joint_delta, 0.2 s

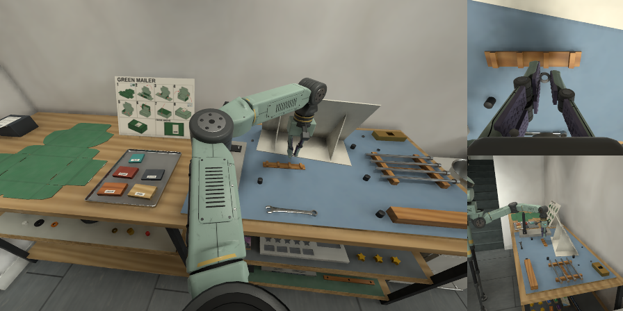R joints -16 104 93 73 75 91 127, 797 -219 99, 0 0 -100, -6 -100 0, 13. Torso joints 599. Base. Camera 240 2 557, 75 3 -66, 3 -100 0

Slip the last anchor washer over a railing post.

R499500500501500500500499 B501512500
